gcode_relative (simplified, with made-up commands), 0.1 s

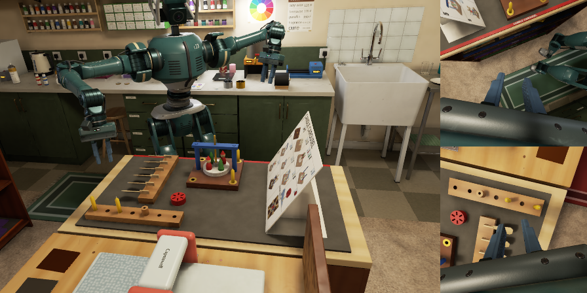R 509 -505 219, 25 -6 -97, -25 -97 0, 28. L 401 272 330, 8 -31 -95, -97 -26 0, 32. Base. Camera 1513 -604 734, -77 43 -47, 50 86 -5

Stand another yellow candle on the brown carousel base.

T1 G91 G1 X-0.4 Y-17.5 Z-15.4 A0.0 B0.0 C-2.4 S28.1
